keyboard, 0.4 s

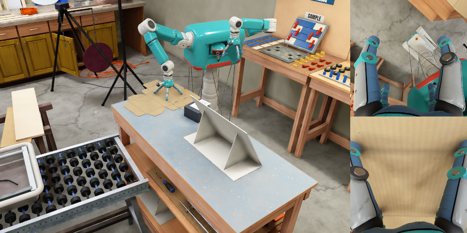R -47 1070 1962, 1 100 -1, 8 1 100, 126, tips 0 -94 109, 97 0 108, 0 97 107, -94 0 110. L 388 791 2019, 0 100 0, -92 0 -40, 126, tips 0 73 123, 73 0 123, 0 -73 123, -73 0 123. Base. Camera 1067, 0 54 84, 100 0 0

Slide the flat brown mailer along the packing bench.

R> d20 r2 w6 middle 0 1 0
